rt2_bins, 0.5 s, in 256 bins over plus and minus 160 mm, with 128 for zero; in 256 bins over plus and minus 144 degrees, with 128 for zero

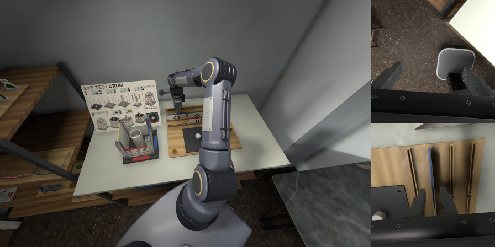R 520 -430 950, 0 0 -100, 83 -56 0, 26. L 423 331 1174, 0 0 -100, 0 -100 0, 110. Base. Head -42 52. Camera 29 -51 1601, 45 -41 -79, -67 -74 0

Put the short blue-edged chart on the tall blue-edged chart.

0 128 129 114 128 128 128 195 128 128 128 128 128 128 0 128 128 128 128 128
